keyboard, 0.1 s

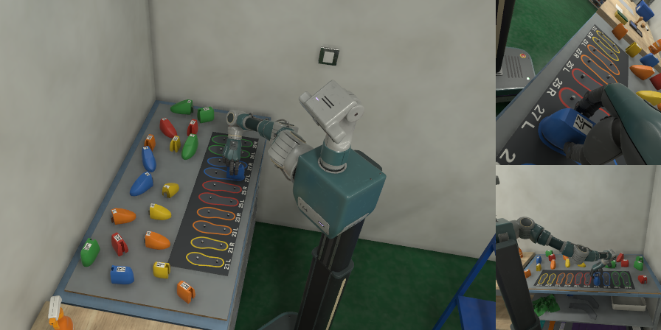R 41 1456 1534, 1 100 -2, -13 -2 -99, 35, tips 14 22 124, 23 71 125, 5 72 125, -10 43 56, -22 42 51. Base. Camera 1519, 5 68 73, 100 -7 0

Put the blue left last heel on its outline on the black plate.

> f1 x15
